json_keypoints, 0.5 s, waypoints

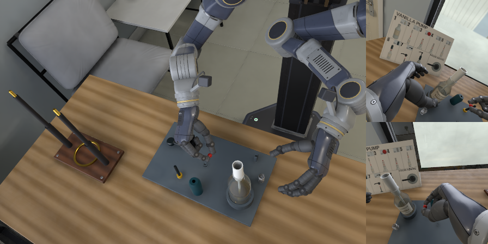R 495 -113 140, 15 65 -74, 97 -23 -1, 1, tips 15 35 124, 16 59 125, 6 44 69, -10 41 61, -22 40 55. L 479 70 161, 46 -73 -50, -85 -53 0, 76, tips 15 -1 124, 21 -92 126, 4 -93 125, -12 -93 122, -28 -94 108. Base. Camera 773 108 842, -40 -39 -83, -46 87 -19
{"right": {"points": [477.7, -191.2, 229.4, 484.9, -110.7, 140.1, 505.3, -115.4, 139.9], "thumb": [15.3, 35.3, 124.1], "index": [16.2, 58.8, 125.1], "middle": [6.3, 43.6, 68.6], "ring": [-9.6, 41.4, 60.7], "little": [-21.7, 40.4, 55.2]}, "left": {"points": [423.3, 157.9, 221.0, 437.8, 44.3, 161.0, 519.4, 95.5, 161.1], "thumb": [15.1, -1.1, 124.2], "index": [21.0, -92.1, 125.6], "middle": [4.1, -92.5, 125.3], "ring": [-12.5, -93.3, 121.6], "little": [-27.6, -93.5, 107.6]}, "base": [0.0, 0.0, 0.000]}

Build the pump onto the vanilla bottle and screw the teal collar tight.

{"right": {"points": [506.1, -128.1, 319.5, 509.3, -46.8, 230.8, 529.0, -50.1, 230.7], "thumb": [15.8, 38.4, 123.3], "index": [16.2, 54.9, 124.1], "middle": [6.3, 43.6, 67.8], "ring": [-9.6, 41.4, 59.9], "little": [-20.6, 40.4, 54.2]}, "left": {"points": [423.2, 158.2, 221.1, 437.6, 44.7, 161.1, 519.1, 95.7, 161.1], "thumb": [15.2, -1.3, 124.0], "index": [21.0, -92.2, 124.9], "middle": [4.1, -92.7, 125.3], "ring": [-12.5, -93.1, 121.6], "little": [-27.2, -93.8, 107.3]}}
